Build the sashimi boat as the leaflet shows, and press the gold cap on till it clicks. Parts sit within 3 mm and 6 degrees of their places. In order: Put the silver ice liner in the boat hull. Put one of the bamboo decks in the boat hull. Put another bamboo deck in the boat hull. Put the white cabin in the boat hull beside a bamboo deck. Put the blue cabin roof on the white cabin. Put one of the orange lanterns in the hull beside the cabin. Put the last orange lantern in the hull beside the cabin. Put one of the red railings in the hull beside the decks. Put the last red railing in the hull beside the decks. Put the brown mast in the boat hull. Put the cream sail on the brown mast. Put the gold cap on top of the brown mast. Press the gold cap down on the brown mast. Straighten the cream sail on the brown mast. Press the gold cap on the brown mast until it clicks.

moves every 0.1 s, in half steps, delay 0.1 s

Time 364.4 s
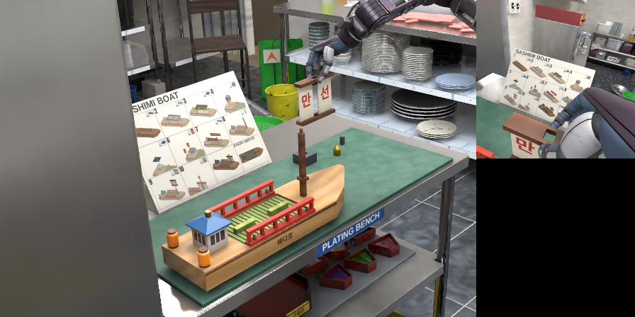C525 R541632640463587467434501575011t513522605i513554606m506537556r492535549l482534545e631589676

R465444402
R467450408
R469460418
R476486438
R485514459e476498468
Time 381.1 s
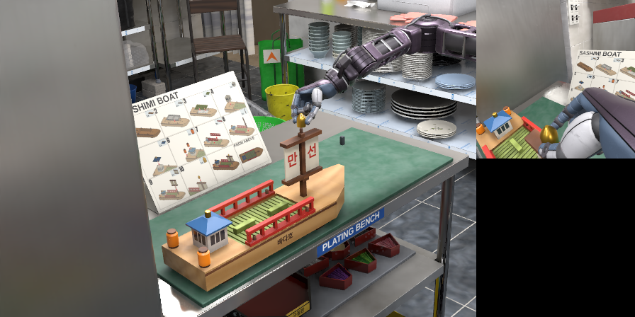C525 R531650615467566432410499543009t513523605i513552606m505537554r491535548l482535544e620620677

R500508497
R500508497
R500510497
R500510497
R500512497
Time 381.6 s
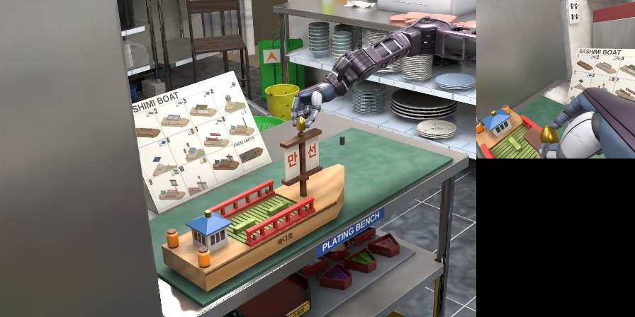C525 R531652615467566432410499543009t513523605i513552606m505537554r491535548l482535544e619622677

R500512497
R502508496
hold
hold
R499502496
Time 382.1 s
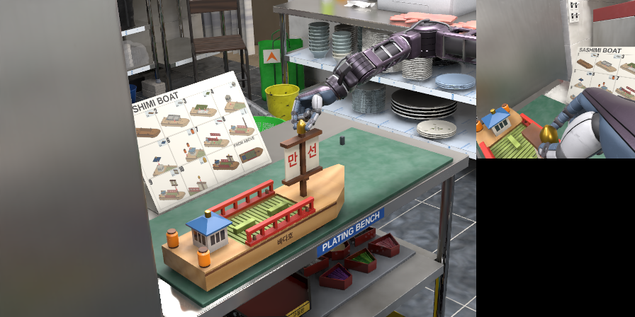C525 R531654615466566432410498543009t513523605i513552606m505537554r491535548l482535544e619623677

hold
Rt501515496i502486495
Rt501517495i502484494m500500499
R500502497i503484494r500501499l500500499
R500504497
R500508497
R500510497
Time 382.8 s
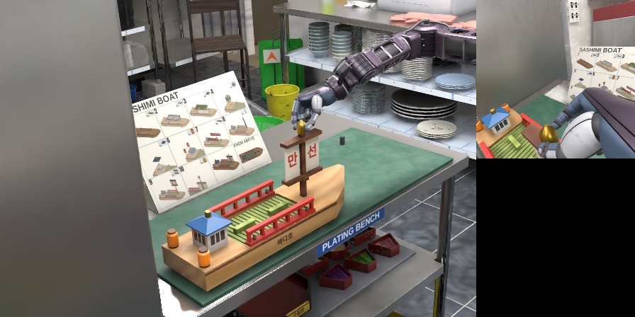C525 R531654615466566432410498543009t514523605i514551606m505537553r491536547l482535543e619623677

hold
hold
R499506498
R499502498
R499498498
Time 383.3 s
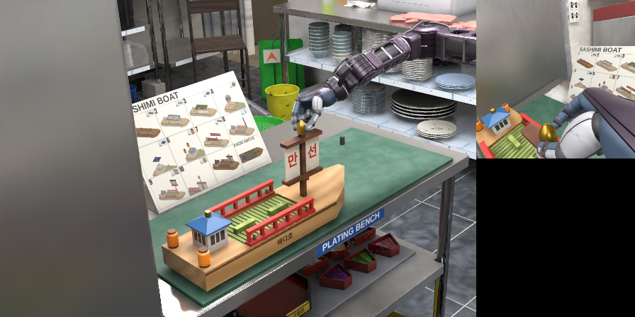C525 R531655615466566432410498543009t515523605i514551606m505537553r491536547l482535543e619624677

R500494497
R500490497
R500488497
hold
hold
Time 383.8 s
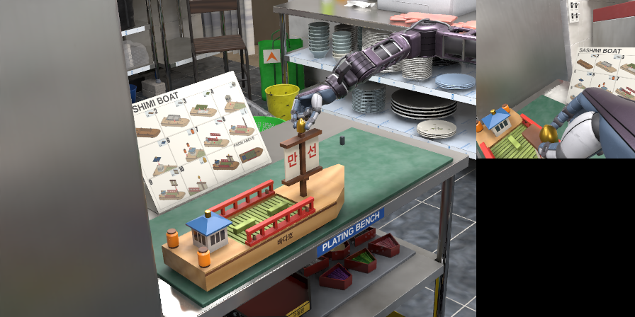C525 R531653615467566432410499543009t513523605i514552606m505537553r491536547l482535543e619623677

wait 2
R500498497
R500494497
R502488496
R502486496
R502488496
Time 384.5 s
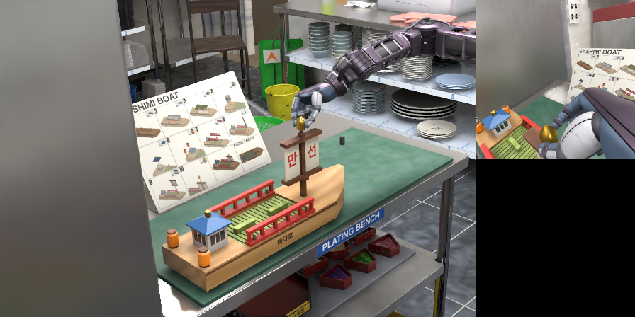C525 R531651615467566433410499543009t513523605i514552606m505537553r491536547l482535543e620622677

R500496497
R500504497
R499510496
R499510496
R500508497
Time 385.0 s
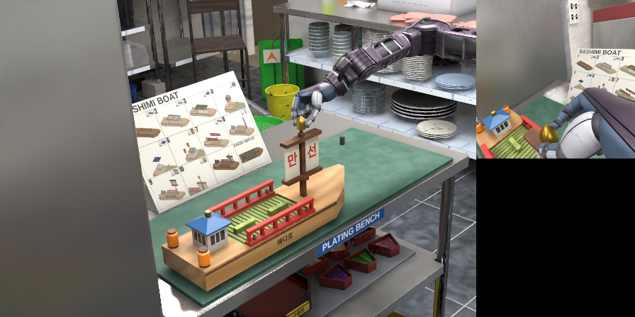C525 R531652615467566432410499543009t513523605i514552606m505537553r491536547l482535543e620622677

R500508497
R502512496
R502512496
R502508496
hold
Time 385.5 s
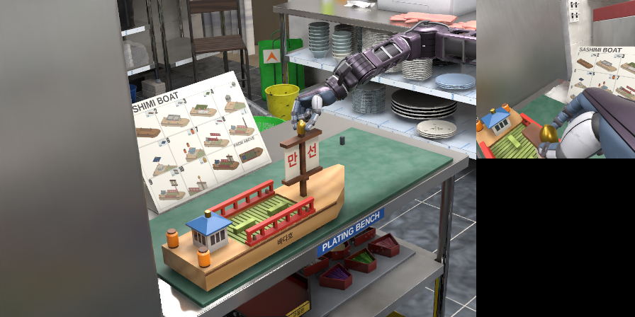C525 R531654615467566432410498543009t514523605i514552606m505537553r491536547l482535543e619624677

hold
Rt500508498i501492498
Rt499500500i500499500
Rt500498500i500502500
Rt500496500i500504500
Rt500491499i500512499m500500502r500500501l500500501
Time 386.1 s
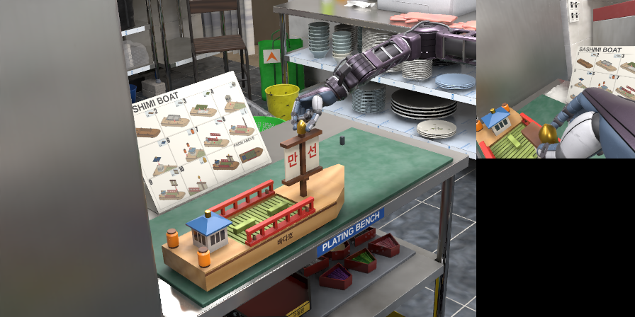C525 R531655615467566432410499543012t514521605i514554606m505537553r491536547l482535543e619624677

Rt499489499i499513499m500499504r500500503l501498502
Rt499495499i499509499m500500505r500499504l501498504
Rt499499500i499503500m500500505r500497504l500499503
Rm500500505r500498505l500500502
Rl500501503
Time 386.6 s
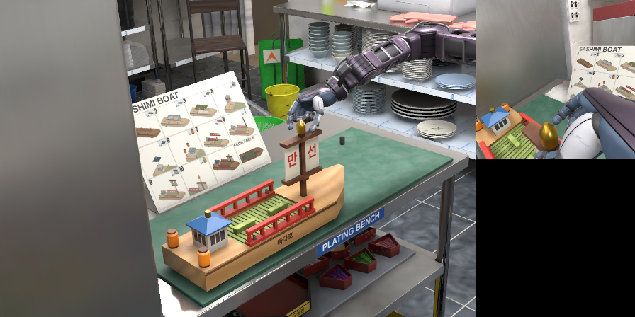C525 R531655615467566432410499543025t513513604i513565605m505537560r491534552l482533547e619624677

R499494496506500498500
R498482494517500493500m500500501r500500502l500500501
R499476488528500487500l500500501e474434475
R499480481534500482500e469424465
R497488472536500481500
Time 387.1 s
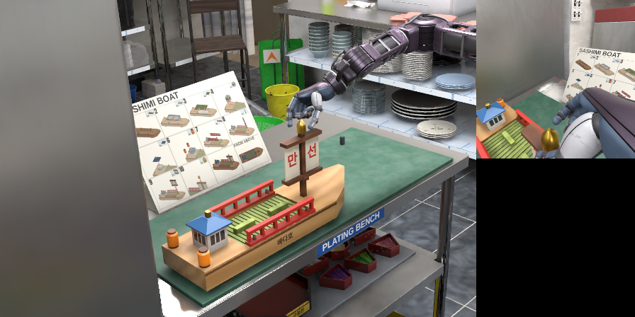C525 R531652614472577443410499543025t513514604i513565606m505537562r491534556l482534549e616615673

R496494468537500480500
R496500468533500483500
R499502468525500487500
R500502473514500492500
hold
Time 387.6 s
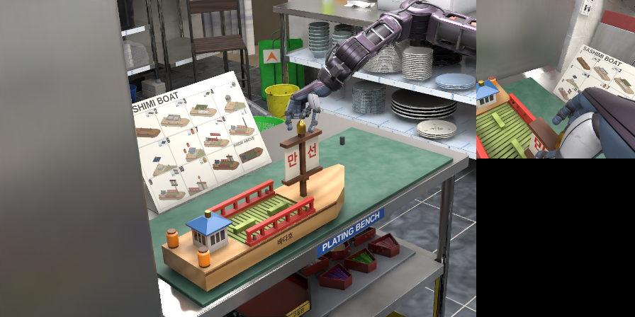C525 R530652609482591462410500543025t513514604i513565606m505537562r491534556l482534549e609606664

R501500494
hold
hold
R500504497
R500508497
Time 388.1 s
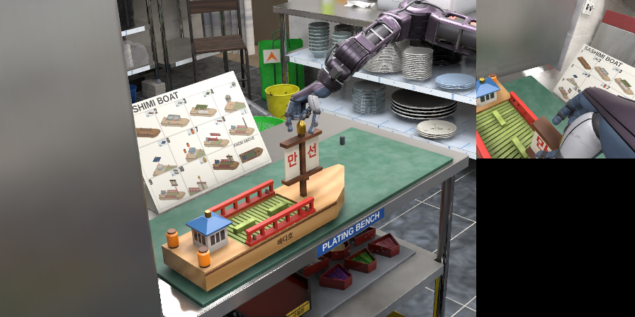C525 R530652608483591463410500543025t513514604i513565606m505537562r491534556l482534549e607606662

R500510497
R500510497
R500512497
R500514497m500500501
R500518497
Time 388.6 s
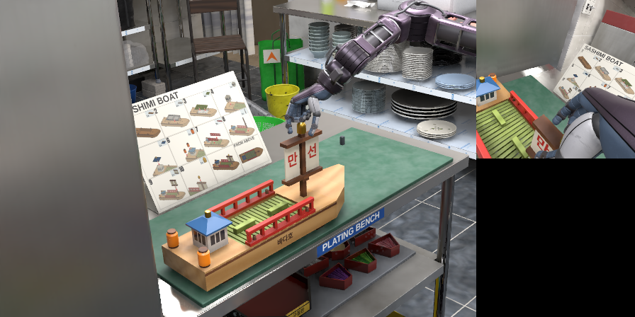C525 R530654608482591464410499543025t513514604i513565606m505536561r491534555l482534549e607607662

R499520498
hold
R499518498m500501502
R499512498m500501503
R498506497r500500502
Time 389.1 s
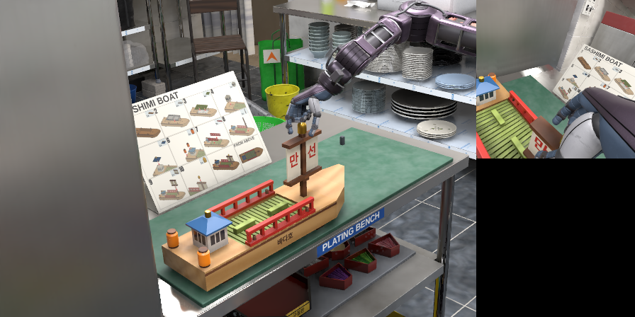C525 R530654608482592464410499543024t513514604i513565606m505536561r491534554l482534549e607607662

R498502497
R499498496m500501503r500500502l501499500
R500490497
R502486499e502488499
R502488499l500500501
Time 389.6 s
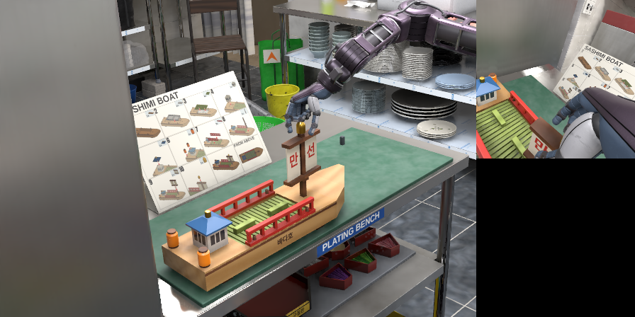C525 R530652608483592464410500543025t513514604i513565606m505537564r492534557l482533549e607606662

Rm500500499r500500499
R500498497
Rm500499498
hold
hold
R503496508498500501500
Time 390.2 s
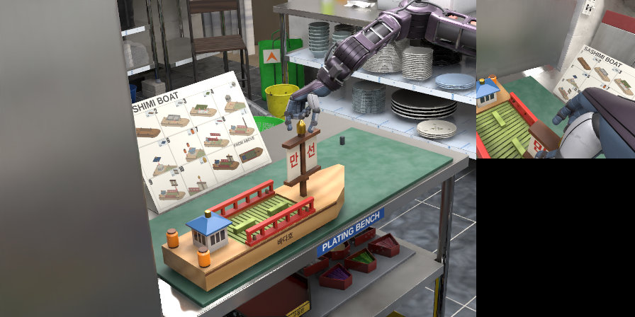C525 R530652608483591463410500543025t513514604i513565606m505536563r492534556l482533550e607605662

R504494519494500505500
R507494527483500510500
R507496527472500513500
R508502524466500515500
R504508519465500516500
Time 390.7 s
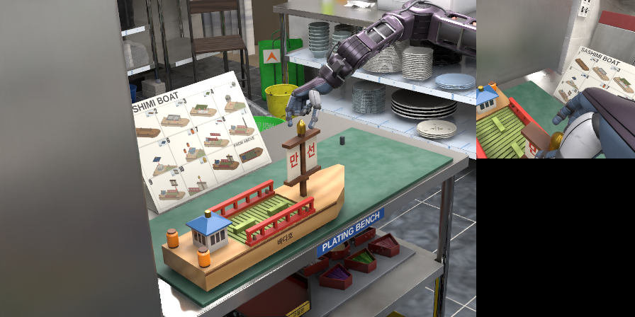C525 R531650612478586454410500543024t513514604i513565606m505536562r492534556l482533550e612608668

R504516512467500517500
R504520505471500514500e526552528
R503516500482500509500e517530517
R502508496491500504500
hold
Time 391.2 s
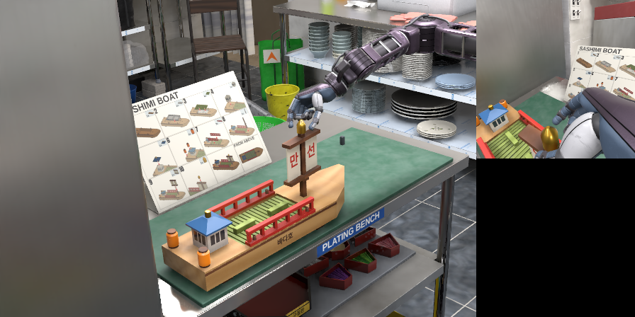C525 R531653615469569435410500543024t513514604i513565606m505536562r492534556l482533550e618620676

hold
hold
Rt500505500i500495500
hold
Ri500494500
Rt500504500i500494500
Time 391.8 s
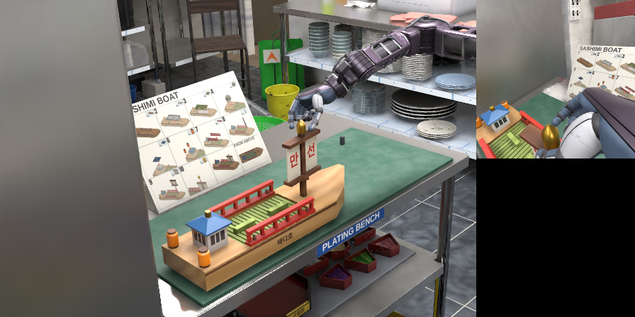C525 R531654615468568434410500543019t513517604i513561606m505536562r492534556l482533550e619621676

Rt500504500i500494500
Ri500494500
Rt499504500i500494500
Rt499504500i500494500
Rt499500500i501497500
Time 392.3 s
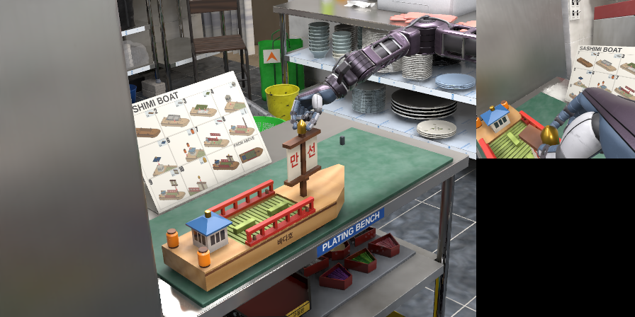C525 R531654615468568434410500543011t513521605i513554606m505536562r492534556l482533550e619621676

Rt501505499i501494498r500500499l500500499
Rt501508498i501492497m500500497r500500497l500500498
Rl501500498
R500498497t501510498i501492498l501500498
R500494497m500500497r500500498l501500498
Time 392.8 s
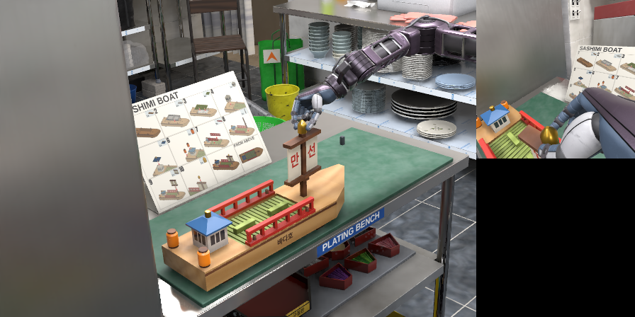C525 R531654615469568434410500543009t513522605i513552605m505536560r492534554l482533549e619621676

R500492497r500500498
R500490497t501508498i501491497m500500497r500500498l500500498
R500492497
Rm500500498r500500498l500500498
hold
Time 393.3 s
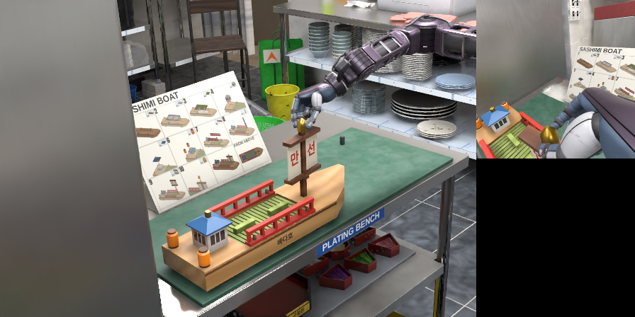C525 R531652615468568434410500543009t513522605i513552606m505536557r492533551l482533546e619620676

R502498496
Rt501509498i501492498m500501499r500501499l500501499
hold
R500502497500498500500
R499504498500496500500
R499508498500494500500m500500499r500501499
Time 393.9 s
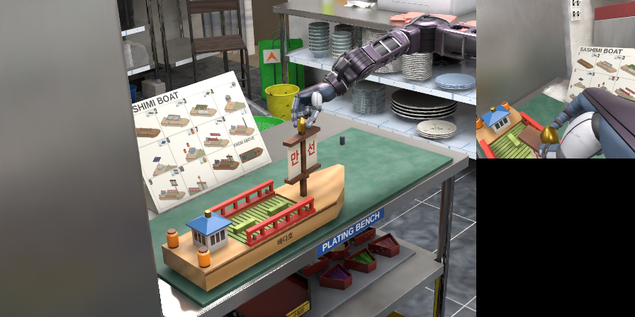C525 R531653615469568433409500542010t513522605i513552606m506537555r492534549l482534544e619620676

R498506497501494502500
R499504496500494500500
hold
hold
hold
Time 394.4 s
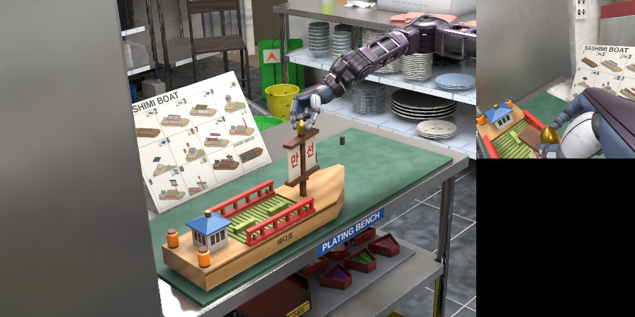C525 R531654615472568432408500539010t513522604i513552606m506537554r492535548l482534544e619620676

hold
R500500497t501507498i501493498
Rt500503499i500497499
Rt500499500i500501500
Rt500497500i500503500
Rt500495500i500505500
Rt500488500i500515499m500499503r500499502l500499502
Rt500492500i500512500m500498504r500498503l500499503
Rt500496500i500508500m500499506r500499505
Rm500500505
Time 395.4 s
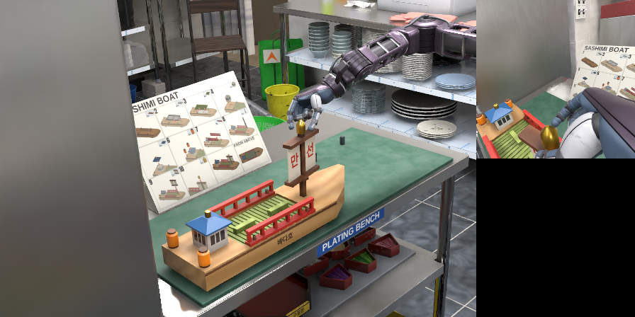C525 R531654615472568432408500539025t513513605i513564605m506536556r492534550l482533546e618620676

Rm500501504r500500502l500500501
Rr500500502l500500501
Rl500500501
R500496497m500500501r500500502l501500503
R502480496
R503462498503502500500l500500501
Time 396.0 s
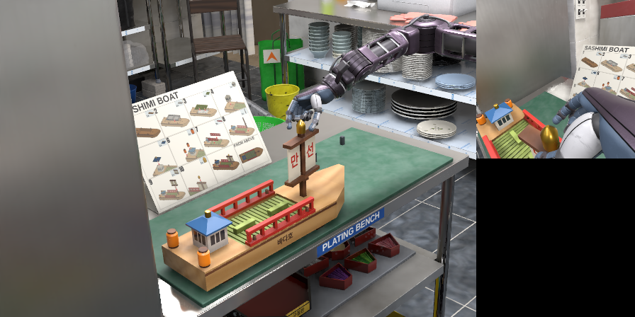C525 R531654615472568432408500539026t513513604i513566606m506537562r492533555l482533548e618620676

R511462504504508499500
R521476515506518498500
R528502521506526495500
R531524525508530494500l501500501
R523540518508528494500e502516503
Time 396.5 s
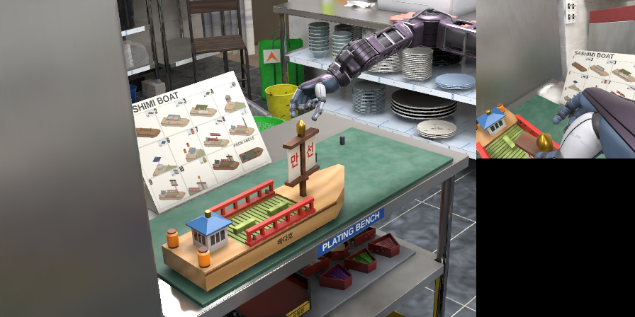C525 R535649619465571439413500550026t513513604i513566606m506536562r492533555l482533550e622617679

R516544511508524497500e497516500
R507540502506514498500
R504538499
R500528497
R500522497
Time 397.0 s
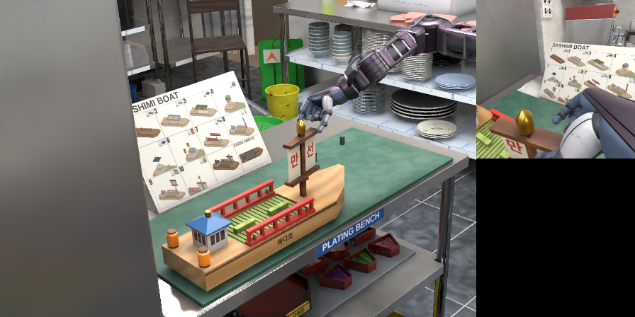C525 R537659621459575448421499561026t513513604i513566606m506536562r492533555l483533550e621622678

hold
R502504496
hold
hold
hold
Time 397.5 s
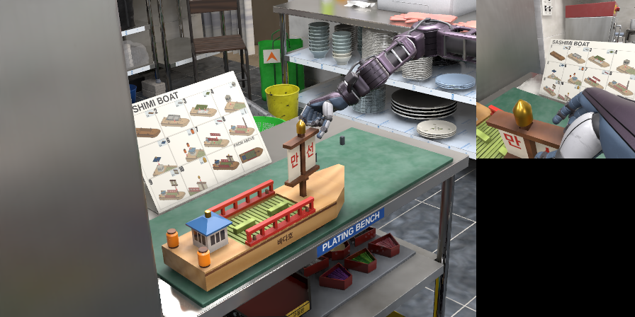C525 R537661621459575448421500561026t513513604i513566606m506536562r492533555l483533550e621623678

Rt500505500i500494500
hold
Rt500505500i500494500
Rt500504500i500494500
Rt500504500i500494500
R500500497t500504500i500493500
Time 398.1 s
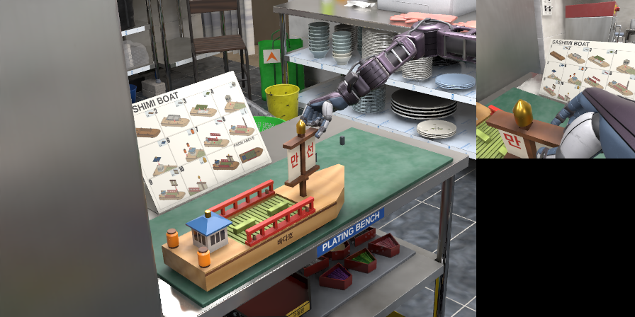C525 R537661621459575448421500561015t513519605i513557606m506536562r492533555l483533550e621623678

Rt500504500i500493500
Rt500505500i501493500
Rt500504499i501495498l500500499
Rt500508498i501492497m500500498r500500498l500500498
Rm500500497
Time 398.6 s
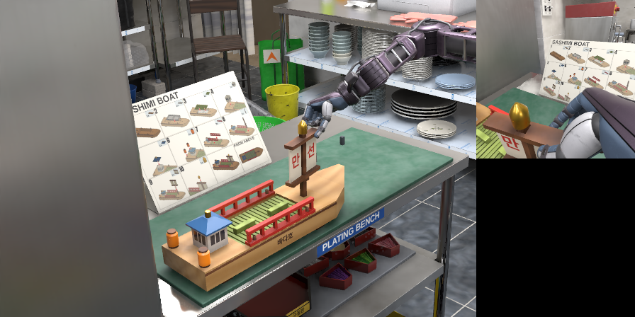C525 R537661621459575448421499561012t513520605i513553606m506536562r492533555l482533550e621623678

Rt500511498i501490498r500500497l500500498
Rt501510498m500500497l500500498
Rm500500497r500500498
Rr500500498l500500498
R500500497500502500500
R502500496500506500500m500500497r500500498l500500498
R504500495500512500500
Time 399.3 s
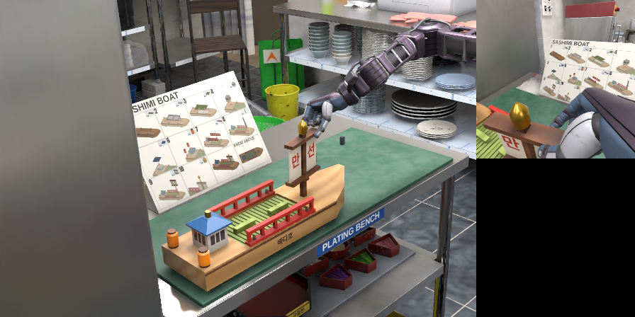C525 R537661622459575448421500562011t513521605i513553606m506537557r492533551l482533546e621623678

R504500495500516500500
R504500495500518500500m500501499r499501499l500501499
R504500495500518500500
R505500494500518500500
R504498495500512500500
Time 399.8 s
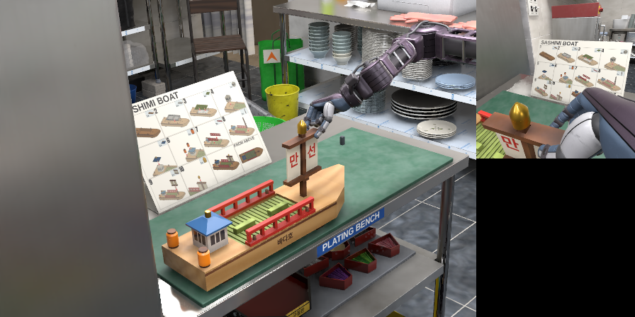C525 R538661621452574453429500571012t513521605i513553606m506537554r491534549l482534544e619624677

Ri502490497r500501499
hold
hold
Rt501508498i501492497
Rt500503499i500497499
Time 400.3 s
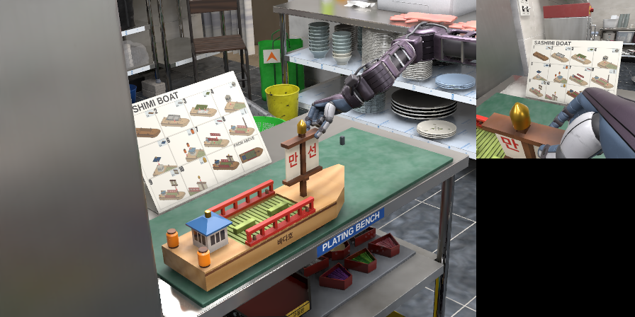C525 R538661621450574455433500575012t513521605i513553606m506538554r491535548l482534544e618625676

Rt500499500i500501500
Rt500497500i500503500
Rt500495500i500505500
Rt500486500i500516499m500500502r500499502l500500501
Rt500482500i500521499m500500505r500499504
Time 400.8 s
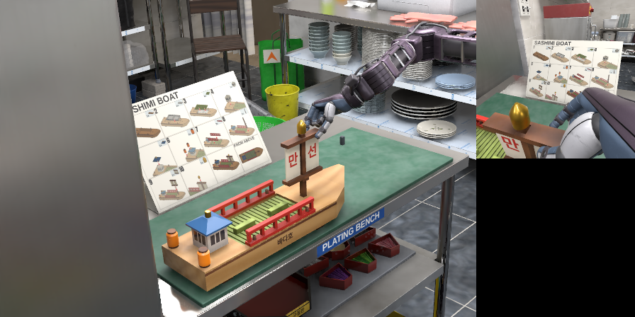C525 R538661621450574455433500574018t513517605i513557606m506538554r491535548l482534544e618625676

Rt500488500i500517499r500499503l500499505
Rm499500505
Ri500502500m499499504r500500502
hold
hold
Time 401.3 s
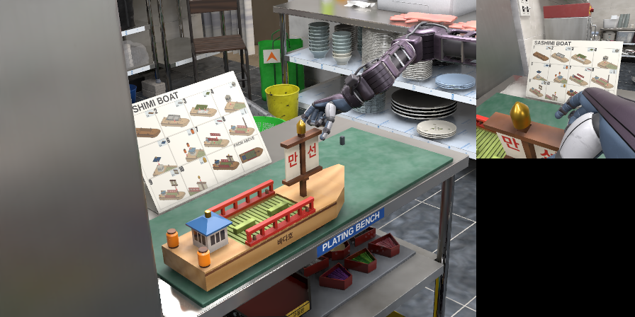C525 R538661621450574455433500574041t513503605i513576605m505537562r492534553l482533549e618625676

R500498497r500500502l501500501
R500484497e498484501
R502466499r500500502e503470500
R517456510
R539458529498500501500
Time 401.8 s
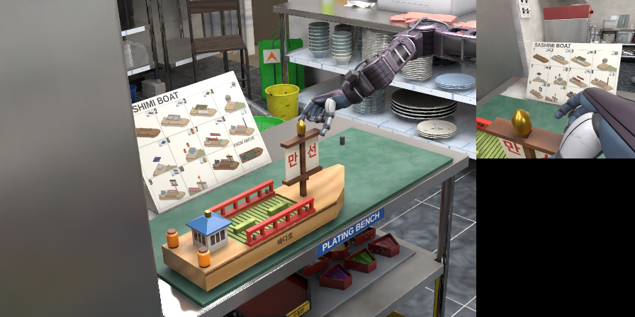C525 R539656622450574455433500574041t513503605i513576605m505536562r492534555l482533550e619620676

R560472550497500502500
R573486565498500504500
R579498566498500504500e602502557
R576498563497500502500
R564498552497500502500
